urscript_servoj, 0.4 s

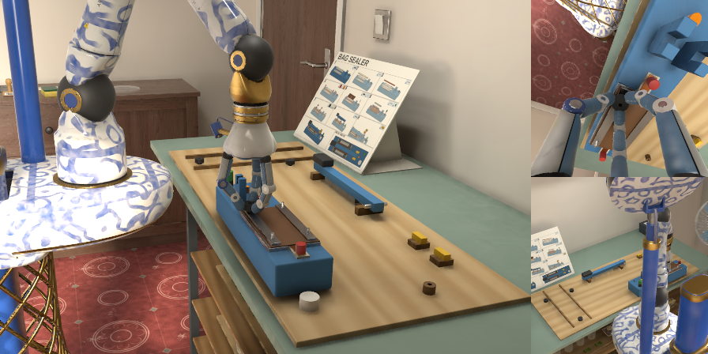R joints 37 18 -15 119 6 45 -50, 308 -294 100, 0 0 -100, 99 -10 0, 18, tips 0 -16 146, 15 8 146, -15 9 146. Torso joints 526. Base. Camera 12 -1195 470, 32 89 -32, 94 -33 2
servoj([0.6483, 0.3080, -0.2536, 2.0705, 0.1086, 0.7797, -0.8647])
rq_move(223)
set_thumb([0.000, -0.016, 0.146])
set_index([0.015, 0.008, 0.146])
set_middle([-0.015, 0.009, 0.146])
set_torso([0.526])
set_base([0.000, 0.000, 0.0000])

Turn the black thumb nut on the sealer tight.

servoj([0.4876, 0.3266, -0.4371, 2.0665, 0.1859, 0.7891, 0.0101])
rq_move(249)
set_thumb([0.000, 0.000, 0.138])
set_index([-0.006, -0.002, 0.134])
set_middle([0.002, -0.002, 0.135])
